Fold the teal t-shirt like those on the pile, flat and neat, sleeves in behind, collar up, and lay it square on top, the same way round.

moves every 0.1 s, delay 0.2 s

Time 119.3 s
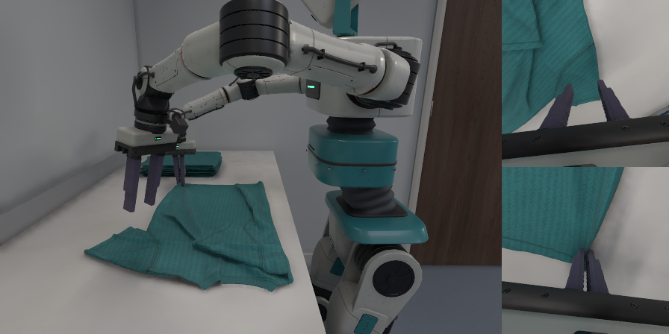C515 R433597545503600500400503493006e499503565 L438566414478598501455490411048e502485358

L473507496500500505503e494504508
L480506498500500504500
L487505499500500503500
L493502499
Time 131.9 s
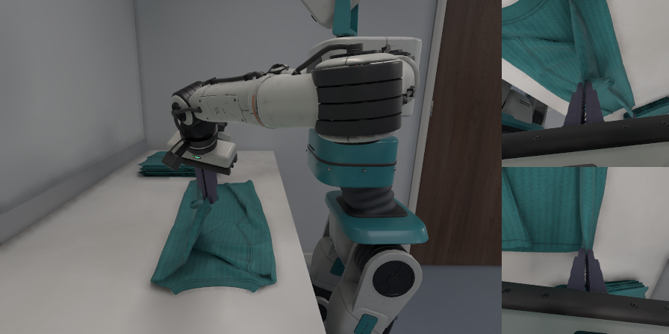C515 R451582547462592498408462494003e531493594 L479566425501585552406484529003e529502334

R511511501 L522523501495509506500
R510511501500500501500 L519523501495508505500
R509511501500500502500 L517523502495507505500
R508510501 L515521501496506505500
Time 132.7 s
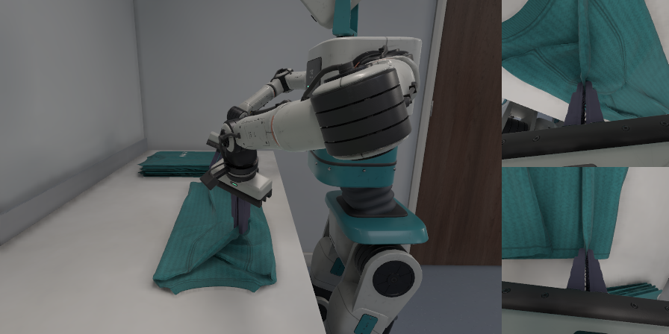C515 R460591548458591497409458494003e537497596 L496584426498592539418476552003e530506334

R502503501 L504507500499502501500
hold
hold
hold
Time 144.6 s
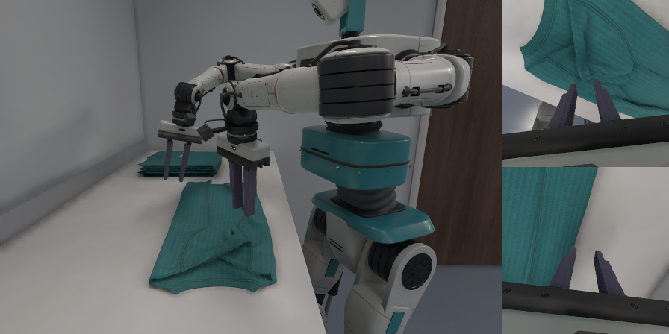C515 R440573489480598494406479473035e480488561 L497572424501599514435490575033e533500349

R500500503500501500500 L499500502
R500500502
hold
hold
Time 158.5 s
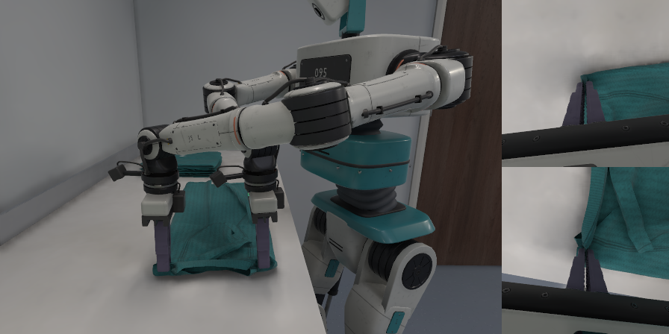C515 R509592402505600502491498600004e480509469 L456592398496600503491496600006e524510362

R499484511498500500500 L499483512499500500500e495488505
R499484514 L499484514
R499485516499500500500 L499486515499500501500
R499487516499500501500 L498487517499500501500
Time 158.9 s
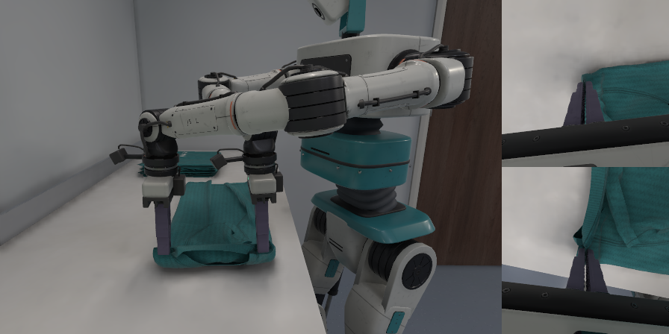C515 R508585406505600499491502600004e476505474 L456585403496600502491497600004e523506363

R498489517499500501500 L498489518
R498492518499500500500 L498491518500500501500
R498493519499500500500 L498493519
R499494520 L498494519
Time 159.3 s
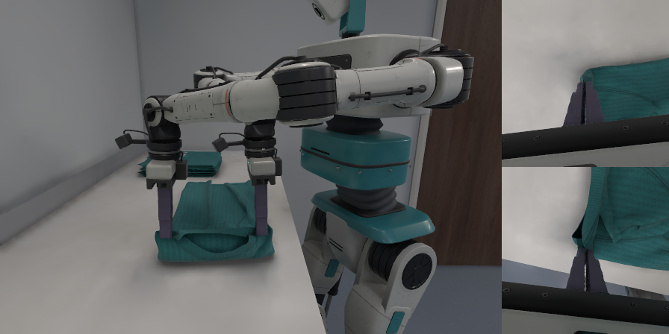C515 R508580414503600496491504600004e472501482 L455580410495600501491498600004e520503367

R499495520499500500500 L499495520501500501500
R498495520 L499495520
R498496521499500501500 L498496521
R498497521 L498497521501500501500e493497514
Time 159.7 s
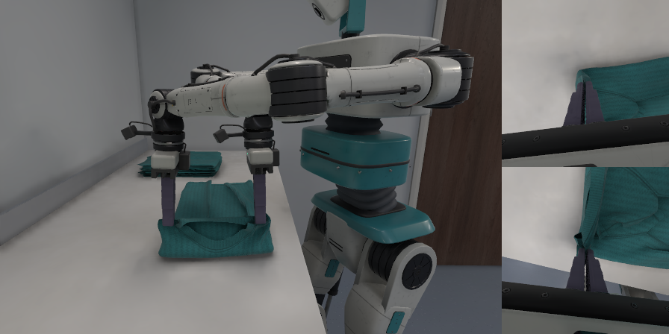C515 R507577423503600494492506599004e468499490 L455577419494600502491497600004e518502371

R498498521499500500500e497494519 L498498521e496496511
R499499521 L498498520501500501500
R499499521499500500500 L498499520
R498499521 L498499521501500501500
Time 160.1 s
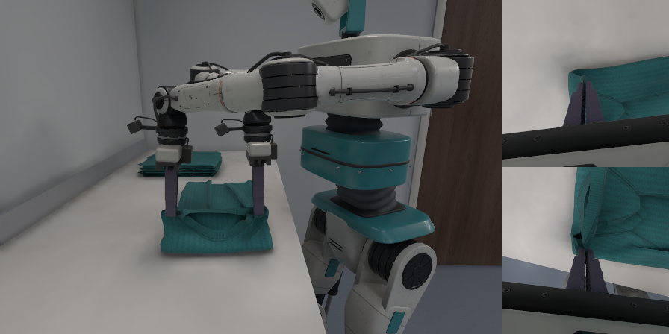C515 R506576432502600492491508599004e466497499 L454576428493600503491496600004e516501377

R498499520 L498499521
R498499519500500501500 L498499519501501501500
R498499517499500501500 L498499517
R499499515 L499499515502500501500
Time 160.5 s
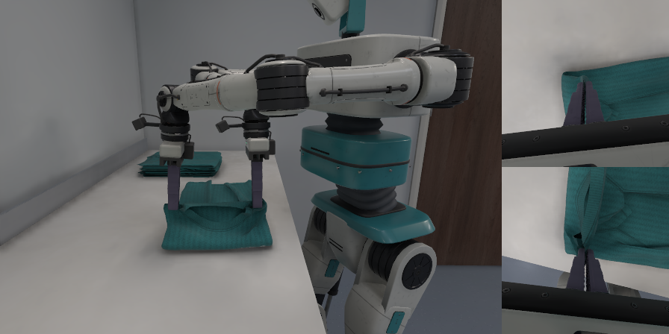C515 R505575441502600491491509599004e464497509 L453575438492600504492495600004e514501383

R499500513 L499500513
R499500510500500500500 L499500511
R499500507 L499500508
R500500505 L499500504
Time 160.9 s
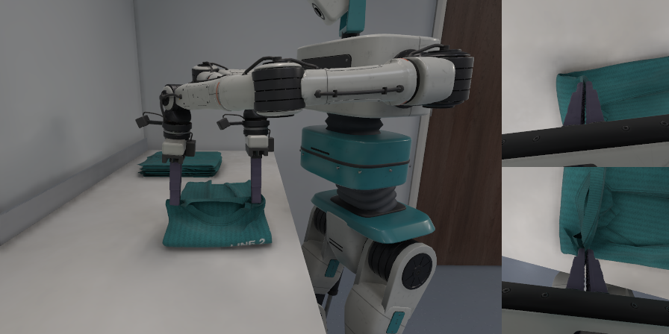C515 R505575448501600490491510599004e464496517 L452575444491599506492493599004e513501388

L500500502
hold
hold
hold
hold
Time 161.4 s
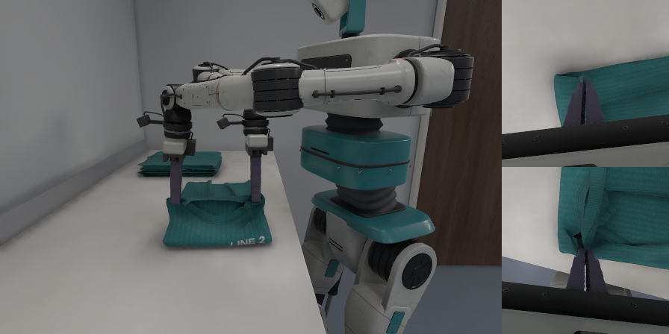C515 R505575449501600490491510599004e464496519 L452575446491599506492493599004e513502390

L500500498 B500500499
B500500497
R500500499 L500500499 B500500496
R500500498500499500500 L501500499500499500500 B500500495
R501500498 L501500497 B500500494
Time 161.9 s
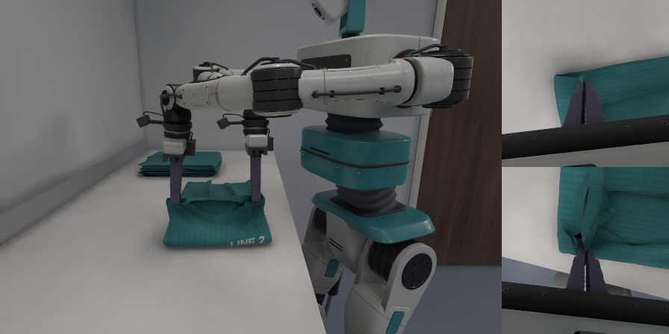C515 R505575450501600490492510599004e465496520 L452575446491599506492493599004e512502390

R501500498500499500500 L500500495500499500500 B500500493
R501500497499499500500 L500500494 B500500492
R501500496499498500500 L501500493500498500500 B500500491
R501500495500498500500 L501500493 B500500490
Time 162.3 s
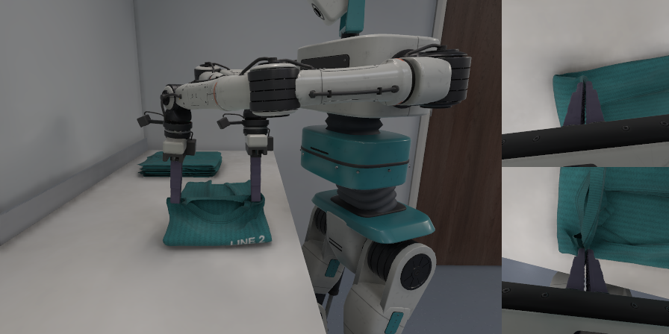C515 R504575450501600490492510599004e466496520 L452575447491599506493493600004e511502390

R501500495500498500500 L501500492500498500500 B500500488
R501500495500498500500 L501500491500498500500e502496491 B500500487
R501500494500498500500 L502500490500498500500 B500500486
R501500493500498500500 L502500489500497499500 B500500485
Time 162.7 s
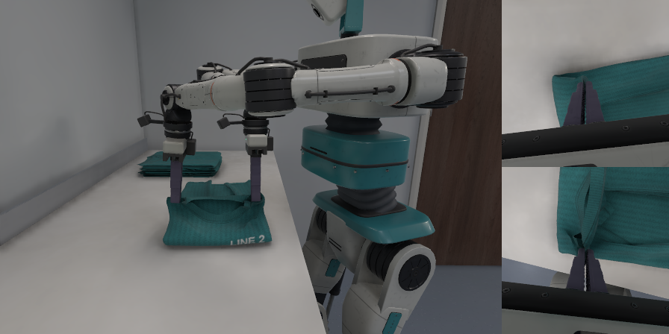C515 R504575451501599490493510599004e467496522 L452575448491599506493493600004e509502389

R501500493500497500500 L501500487500497499500 B500500485
R501500493500497500500 L502500487500497500500 B500500484
R502500492499497500500 L502500486500497500500 B500500483
R502500491499496500500 L502500485500497500500 B500500481
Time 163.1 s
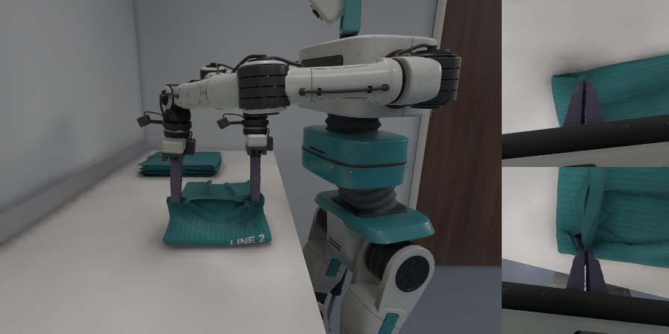C515 R504575451501600490493510599004e470497524 L452575448491599506494493600004e507501387

R502500491500496500500 L502500484500496500500 B500500481
R502500490500497500500 L502500484500496500500 B500500480
R502500490500496500500 L503500483500496500500 B500500480
R502500490500496500500e499498489 L503500482500496500500 B500500479
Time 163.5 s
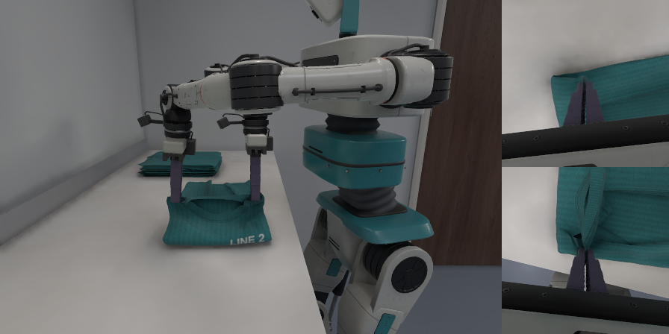C515 R504575451501599490494510599004e473497526 L452575449491599506494493600004e504501385

R502500490500496500500e500496489 L502500482500496500500 B500500478
R502500489500496500500 L502500482500496499500 B500500478
R502500488499496500500 L503500481500496499500 B500500478
R502499488499495500500 L503499480500495500500e505494482 B500500477
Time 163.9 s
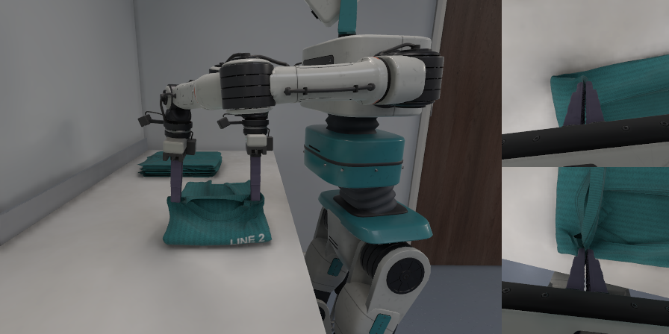C515 R504575451500600490494510599004e477496527 L452575449491599506495493600004e500500383

R502500489500495500500 L503500479500495500500e506495481 B500500476
R502500488500495500500 L503500479500496500500 B500500476
R503500487500495500500 L503500479500495500500 B500500476
R503501488500495500500 L503501479500495500500 B500500476
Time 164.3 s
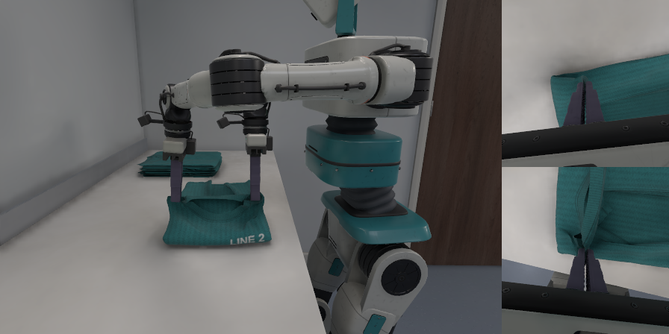C515 R504575452500599490494510599004e481496529 L452575449491599507495493600004e496499381

R502500488499495500500 L503500479500495500500 B500500476
R503500488499495500500 L503500478500495499500 B500500476
R503500487500495500500 L503500478500495499500 B500500476
R502500487500496500500 L503500479500495500500 B500500476
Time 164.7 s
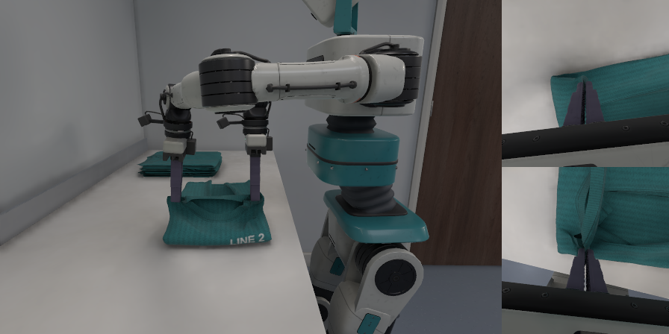C515 R504575451501599490494510599004e485497530 L452575449491599507495493600004e493499378

R503499487500496500500 L503500479499495500500 B500500476
R503499488500495500500 L503500478499495500500 B500500476
R502500488500495500500 L503500478500495500500 B500500476
R502500487499495500500 L503500478500495500500e508497481 B500500477
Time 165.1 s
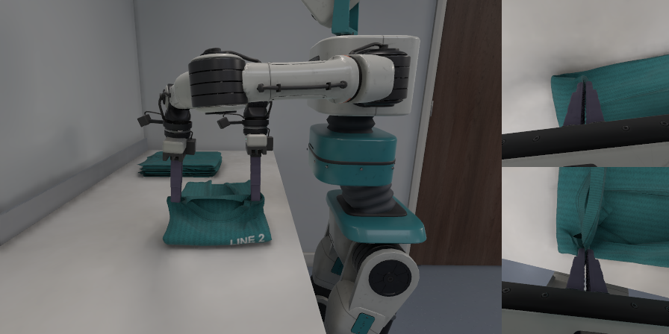C515 R504575451501600490494510599004e490497531 L452575449491599506494493600004e489499377

R502500487499495500500 L503500479500495500500e508497482 B500500477
R503500488500495500500 L503500479500495500500e508497482 B500500478
R503500488500495500500 L503500480500496500500 B500500478
R502500489500496500500 L503500480500496499500 B500500479
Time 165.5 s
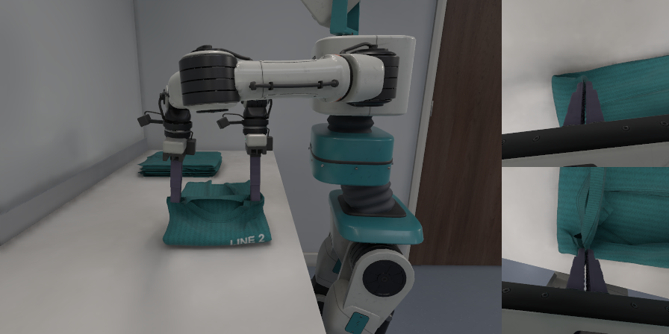C515 R504575451501599490493510599004e494498532 L452575448491599507494493600004e486498375

R502500489500496500500 L503500481500495499500 B500500479
R502500489500496500500 L503500481500495500500 B500500480
R502500489500495500500 L503500481499496500500 B500500480
R502500490500496500500 L503500482499496500500 B500500481
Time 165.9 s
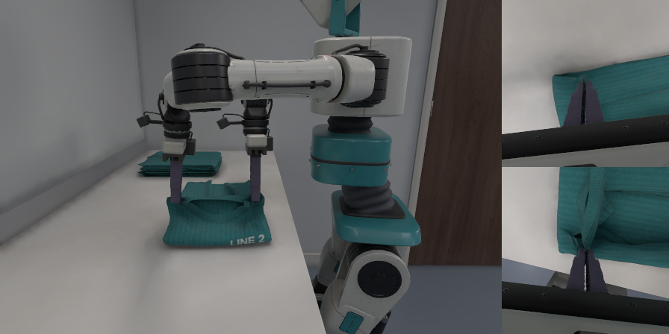C515 R504575451501600490493510599004e498498532 L452575448491599507493493600004e483498373

R502500490499496500500 L503500483500496500500 B500500482
R502500490499496500500 L502500483500496500500 B500500483
R502500490500496500500 L502500484500496500500 B500500484
R502500491500496500500 L503500484500497500500 B500500485
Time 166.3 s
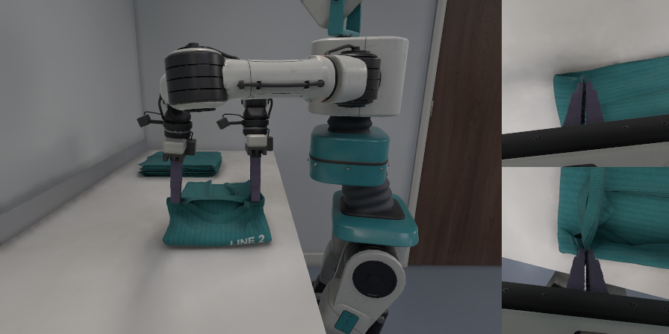C515 R504575450501599490492510599004e502499532 L452575447491599506493493599004e481498372

R502500492500497500500 L503500485500497500500 B500500486
R502500492500497500500 L502500487500497500500 B500500487
R502500493500497500500 L502500488500497500500 B500500488
R501500493499498500500 L501500488500497500500 B500500489
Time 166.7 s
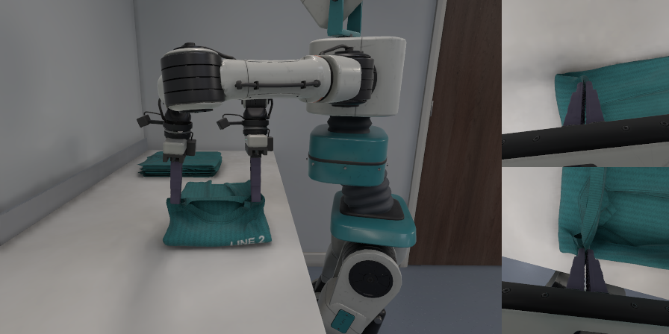C515 R505575450501599490491510599004e505499531 L452575446490599506492493599004e481498370

R501500494499498500500 L502500489500498499500 B500500490
R502500494500497500500 L502500490500498499500 B500500491
R502500495 L501500491500498500500 B500500492
R501500495500498500500 L501500492500498500500 B500500493
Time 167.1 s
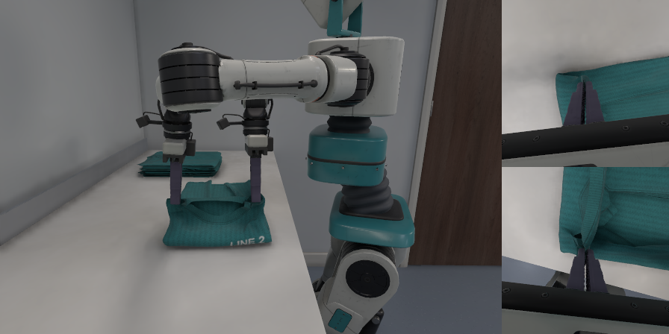C515 R505575449501599490491510599004e507499531 L452575445491599506492493599004e480498369

R500500496 L501500493499498500500 B500500495
R501500496500499500500 L501500494 B500500496
R501499497500499500500 L501500495500499500500 B500500497
R501499498 L501500496
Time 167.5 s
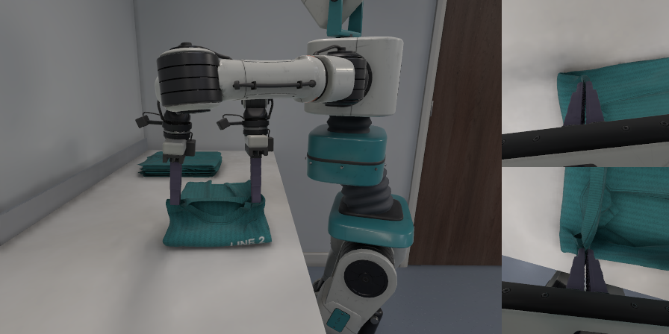C515 R505575448501599490490510599004e508499530 L452575444491599506490493599004e480498368

R500500498500499500500 L500500497500499500500
L500500498
Le500496499
R500500500
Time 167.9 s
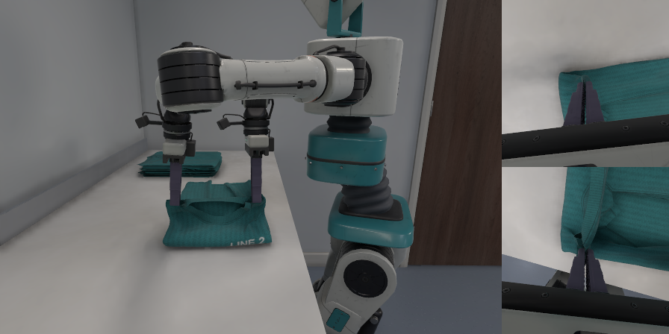C515 R505575448501599490489510599004e509499529 L453575443491599506490493599004e480498367

L500500500
hold
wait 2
R500500502 L500500502
R500500504 L500500504
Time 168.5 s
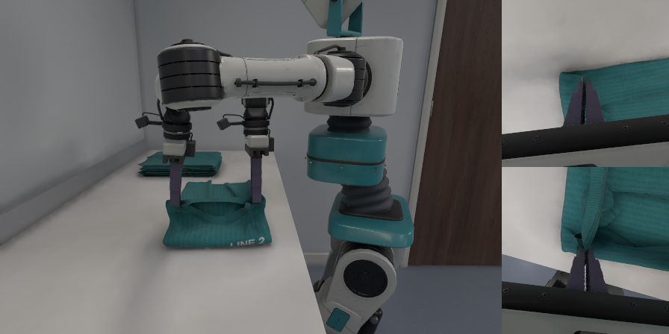C515 R505575448501600490489510599004e509499529 L453575442491599506489493599004e480497367

R499500506499500500500 L499499507
R499499508 L499499509
R499499511498501501500 L499499512500501500500
R499499513498501501500 L499499514
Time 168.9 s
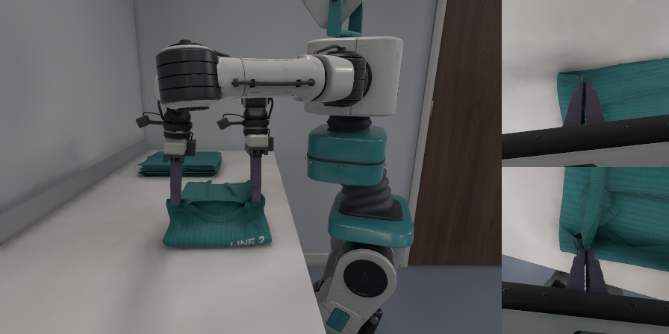C515 R505575450501599489489511599004e509499531 L452575445491599506489494599004e479497369

R499499516498500500500 L498499517
R498499517498500500500 L498500519501500501500
R498500520497501501500 L498500521501501501500
R498500522497501501500 L498499523500501502500
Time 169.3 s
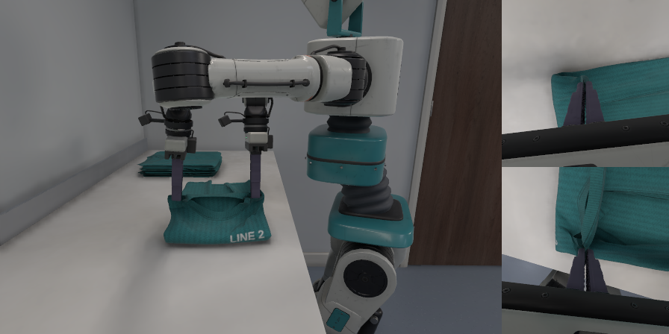C515 R504574456500599486490514599004e510499539 L452574451491599506490494599004e476497374

R499499523498500501500 L498499524
R499499523498500501500 L498499524501501501500
R498500523497501501500 L498499524502501501500
R498500524497501501500 L497500525501500502500
